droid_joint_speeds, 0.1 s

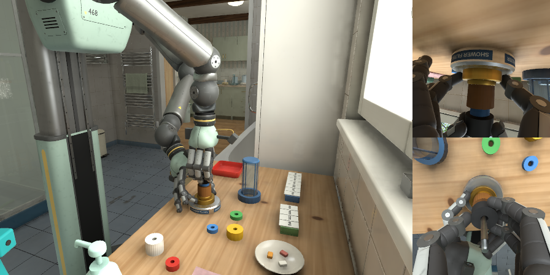R joints 79 15 -117 79 -59 -5 -116, 518 -87 101, 0 0 -100, 0 -100 0, 35, tips 0 -22 143, 23 17 144, 0 30 147, -23 18 144. L joints 43 12 -113 77 25 -46 -17, 511 -88 35, 70 -34 -62, 44 90 0, 52, tips 0 37 144, 23 -78 145, 0 -33 146, -23 -78 145. Torso joints 901. Base. Camera 773 -702 385, -36 90 -25, 93 38 0

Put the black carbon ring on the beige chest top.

[0.16, 0.09, 0.08, 0.24, -0.15, 0.02, 0.12, 0.84, 0.000, 0.000, 0.000, 0.000, 0.000, 0.000, 0.000, -0.010, -0.010, 0.000, 0.000, 0.000, 0.00, 0.00, 0.00, 0.00, 0.00, 0.00, 0.00, 0.70, 0.000, 0.000, 0.000, 0.000, 0.000, 0.000, 0.000, 0.000, 0.000, 0.000, 0.000, 0.000, 0.000, 0.000, 0.000, 0.00]
